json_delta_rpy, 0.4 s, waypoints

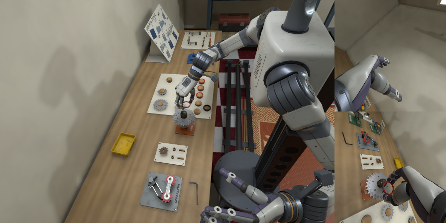R 412 16 156, 2 1 -100, 68 73 2, 39, tips 15 19 124, 24 73 126, 6 73 126, -10 41 61, -21 40 56. L 257 538 448, 95 -30 14, -24 -91 -34, 96, tips 15 12 123, 21 -106 124, 4 -106 125, -13 -107 122, -28 -104 102. Base. Camera 287 715 890, 21 -64 -74, -97 -21 -9

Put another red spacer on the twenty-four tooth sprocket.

{"right": {"position": {"x": 7.6, "y": 26.1, "z": -9.5}, "rotation": {"roll": 0.2, "pitch": -0.2, "yaw": 0.0}, "grip": 0.26, "thumb": {"thumb_x": 0.1, "thumb_y": 4.9, "thumb_z": -0.7}, "index": {"index_x": -0.4, "index_y": -2.2, "index_z": -1.0}, "middle": {"middle_x": 0.0, "middle_y": -2.3, "middle_z": -1.0}, "ring": {"ring_x": -0.2, "ring_y": 0.3, "ring_z": 0.7}, "little": {"little_x": -0.3, "little_y": 0.0, "little_z": 0.8}}, "left": {"position": {"x": -0.2, "y": -0.2, "z": 0.1}}, "base": {"forward": 0.0, "left": -0.1, "turn_left": 0.0}}
